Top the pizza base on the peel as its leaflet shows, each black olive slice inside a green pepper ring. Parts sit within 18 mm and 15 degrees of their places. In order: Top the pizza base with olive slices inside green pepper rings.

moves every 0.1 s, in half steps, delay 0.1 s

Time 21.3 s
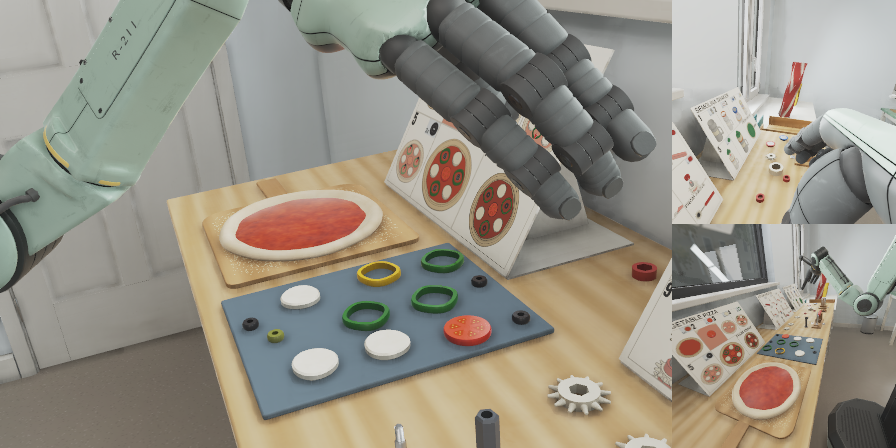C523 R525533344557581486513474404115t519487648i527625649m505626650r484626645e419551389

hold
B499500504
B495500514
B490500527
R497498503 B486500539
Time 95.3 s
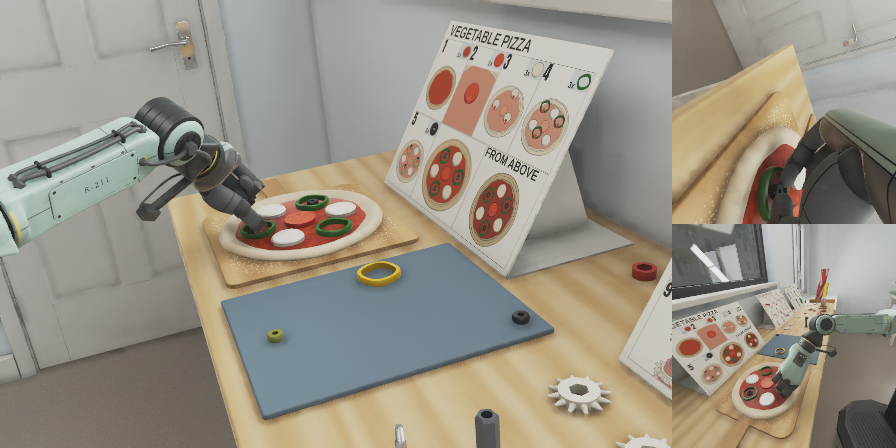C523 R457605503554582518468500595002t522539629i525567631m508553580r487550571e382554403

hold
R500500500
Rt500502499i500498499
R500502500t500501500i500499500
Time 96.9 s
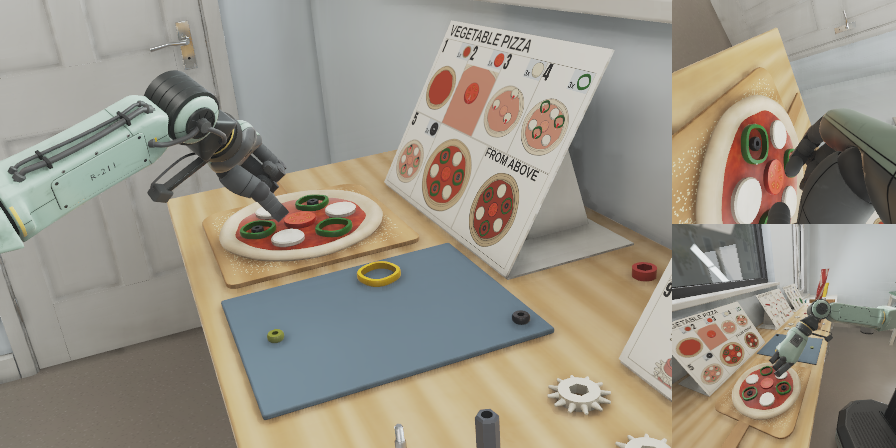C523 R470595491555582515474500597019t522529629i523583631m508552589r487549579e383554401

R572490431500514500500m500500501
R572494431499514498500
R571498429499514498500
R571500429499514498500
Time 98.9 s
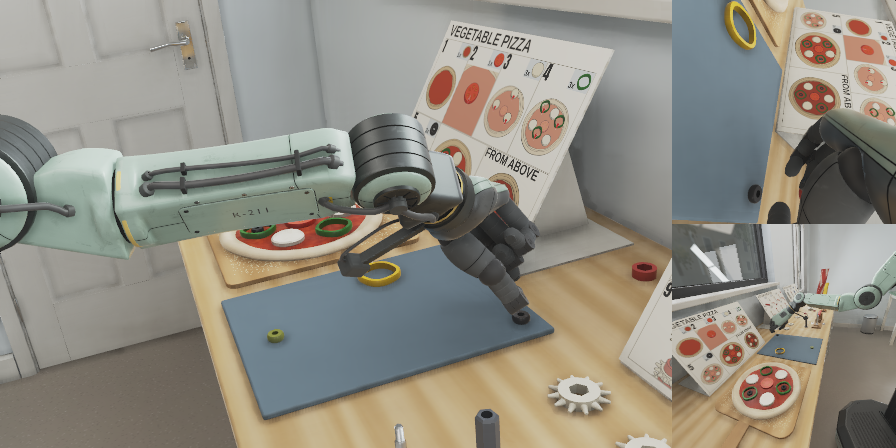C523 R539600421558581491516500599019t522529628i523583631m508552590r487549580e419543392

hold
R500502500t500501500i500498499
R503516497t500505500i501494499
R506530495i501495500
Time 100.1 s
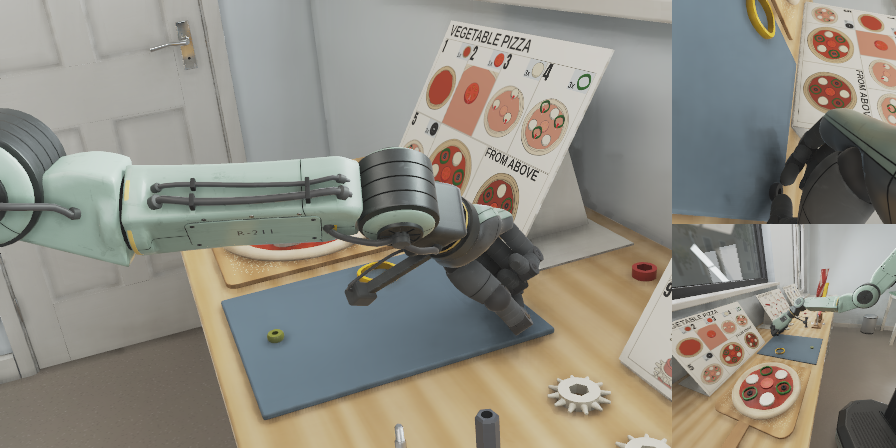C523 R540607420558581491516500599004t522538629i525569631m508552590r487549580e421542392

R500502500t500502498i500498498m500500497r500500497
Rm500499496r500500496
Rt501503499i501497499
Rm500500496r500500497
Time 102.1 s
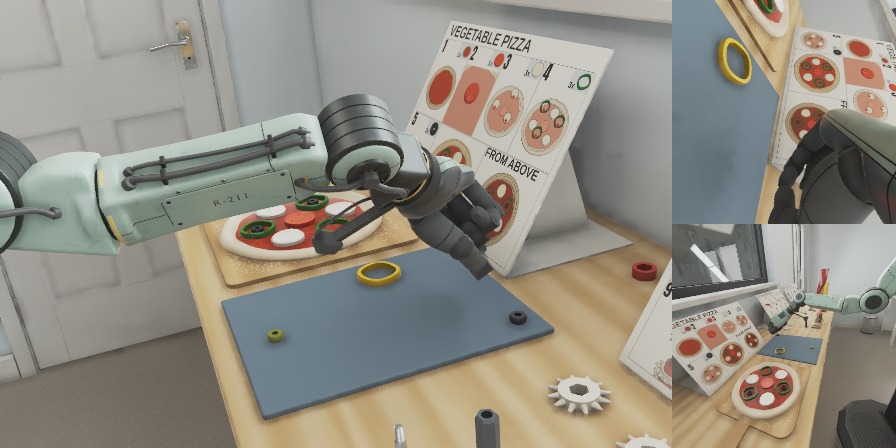C523 R532597432559581493512500599000t522547629i525565631m508553590r487549579e414546395

R522504468500508500500t500490500i499510500
R530506458500516500500t500490500i499511500
R529512460500514500500t500489502i499510500
R519514470500508500500t500493502i499507500
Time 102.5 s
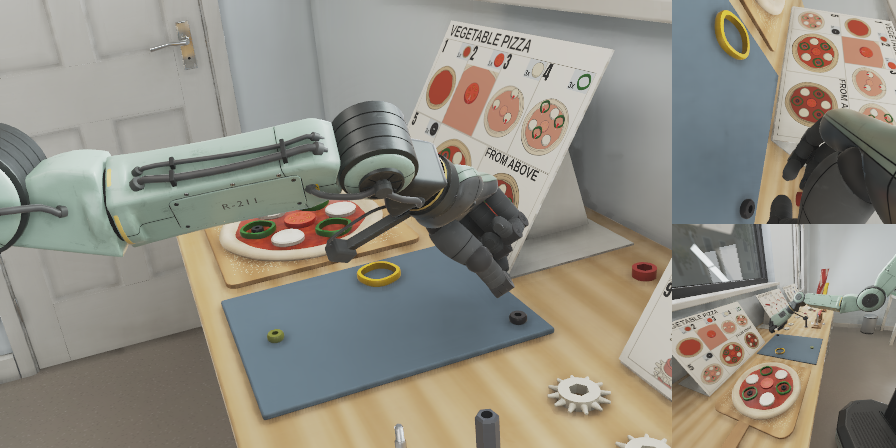C523 R537598424558581488520500598012t522535629i524578631m507553590r487549579e416544394

R510510484500504500500t500497499
R503504495
hold
hold
R499516498i500499500
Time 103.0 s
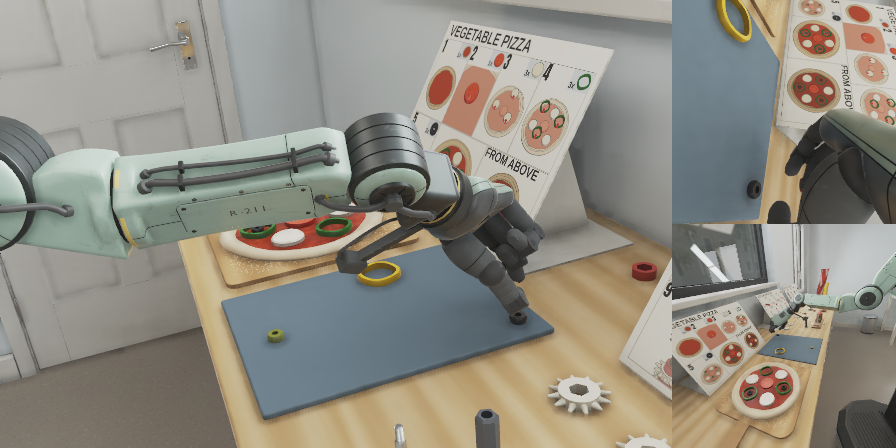C523 R540600421557581487522500597019t522530628i523583631m507553590r487549579e419543393

R497532497t500504500i500495500
R497530497t500505500
R499522498i501495500
R500514500i501495500
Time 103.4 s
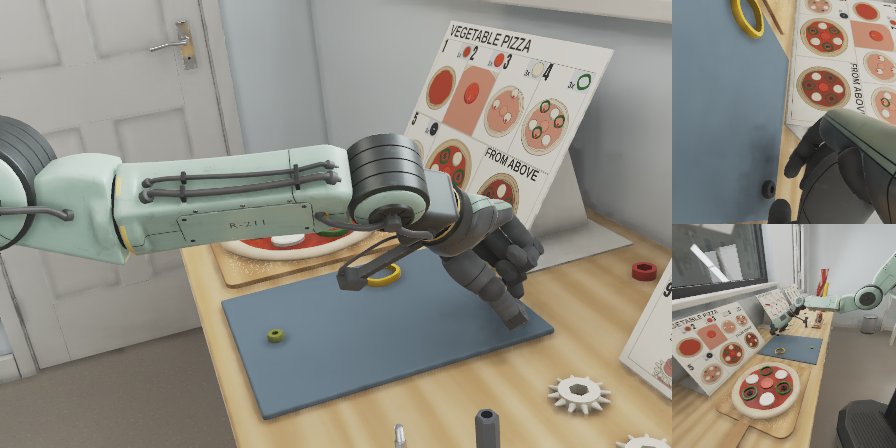C523 R539605420557581487522500597014t522533628i523580631m507553590r487549579e419543393

R500508500i501495500
R500504500t500501500i500495500
Rt500503500i500495500
Rt500503500i500495500
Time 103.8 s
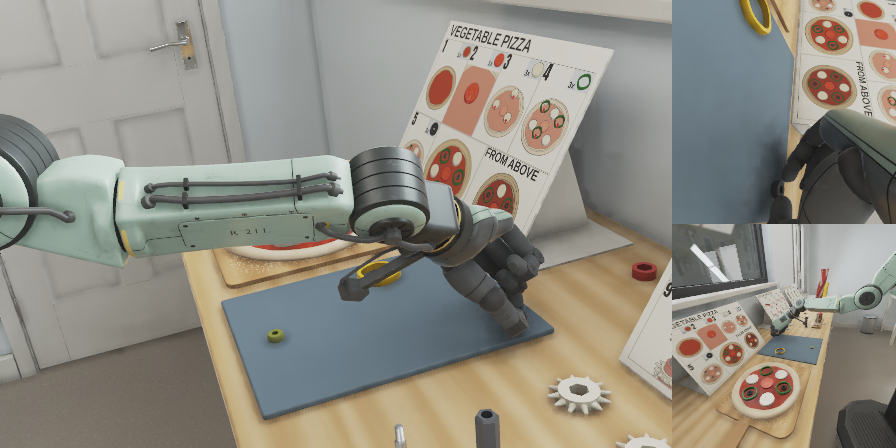C523 R539608420557581487522500597009t522536628i524574631m507553590r487549579e419543392

Rt500504500i501494499
Rt500503500i501494499
Rt500500499i500499499
Rt500501498i500498498m500500497r500500497
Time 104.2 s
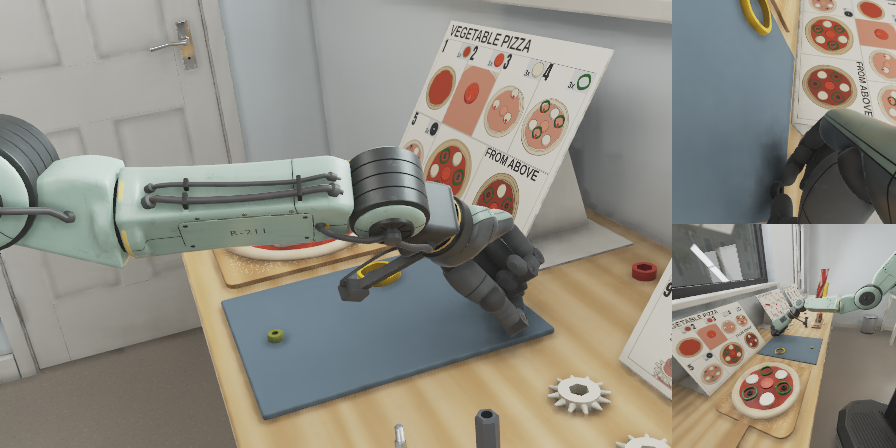C523 R539608420557581487522500597004t522538629i525569631m507553590r487549579e419543392

Rm501500496
Rt501504499i501497499r500500496
Rm500500496r500500497
Rm500500496r500500497
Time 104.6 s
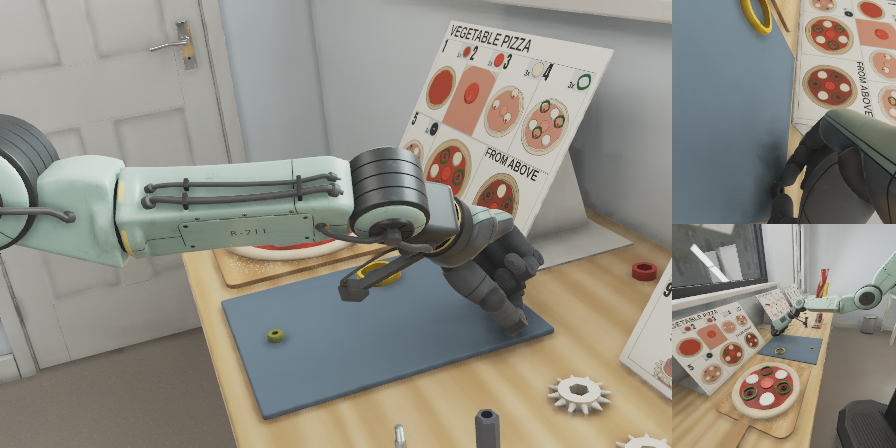C523 R539608420557581487522500597004t522538628i525569630m508553586r487549576e419543392

Rm500500496r500501497
Ri500497499
R500496500m500500498
R500494500
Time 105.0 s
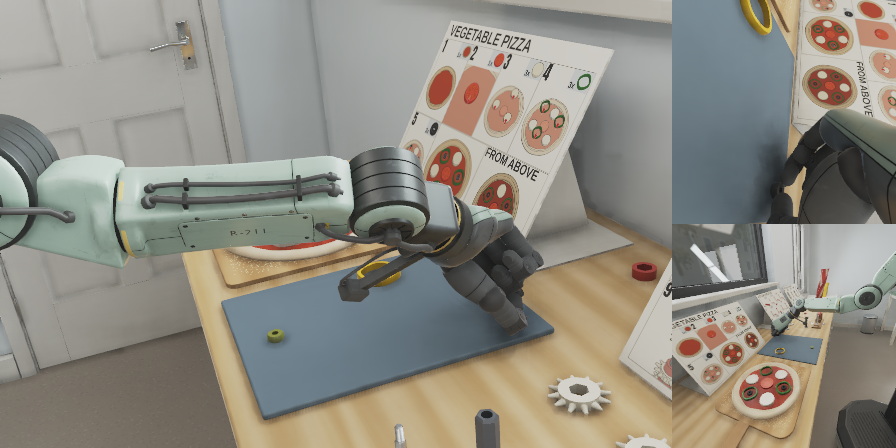C523 R539608420557581487522500597003t522539629i525568631m508553581r487550572e419543392

R498490501
R498484504
R492474512
R484468521500498500500
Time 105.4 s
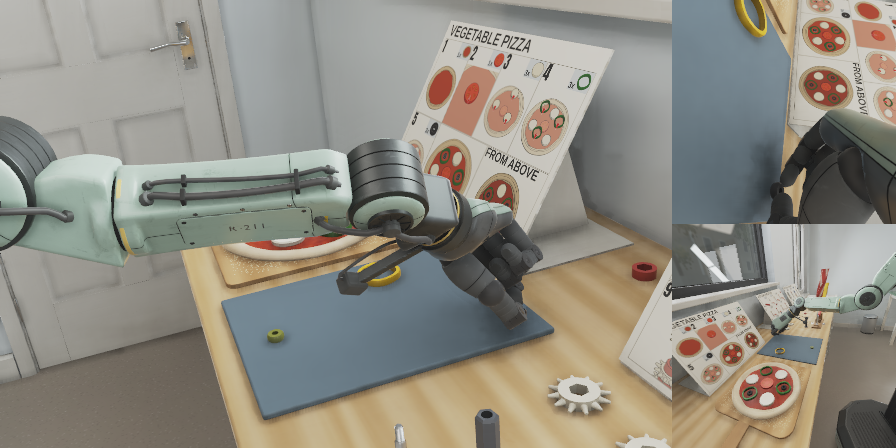C523 R539605421557581487522500597003t522538629i525568631m508553580r487550572e419543393

R474466535500496500500
R466468550500494500500
R454474566500490500500
R447478577500488500500
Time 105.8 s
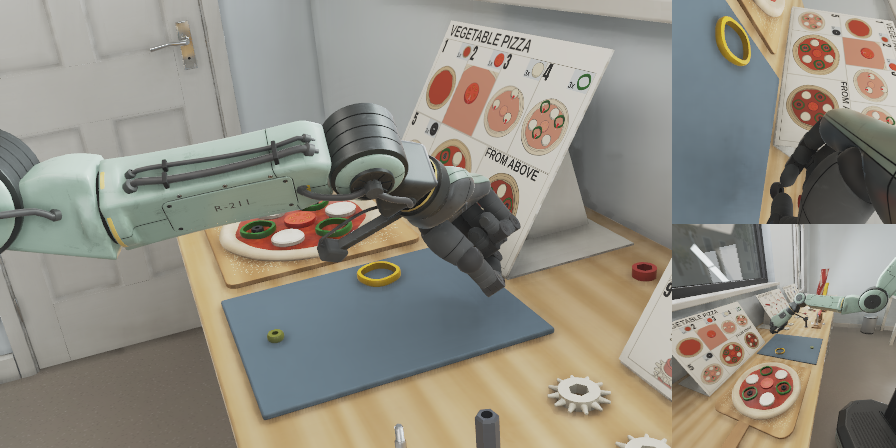C523 R534598428558581488520500598003t522539629i525568631m508553580r487550572e413546395

R442484583501488502500
R442488586501488502500
R440494587500488500500
R440496587500488500500
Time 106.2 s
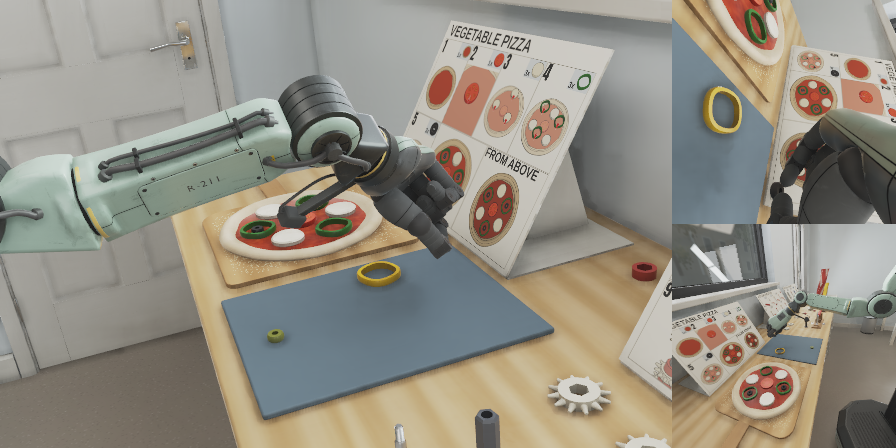C523 R521594447558581494511500599003t523539629i525568631m508553580r487550572e406549399

R439498586501488502500
R438502587501488502500
R440504587501488502500
R440506587501488502500
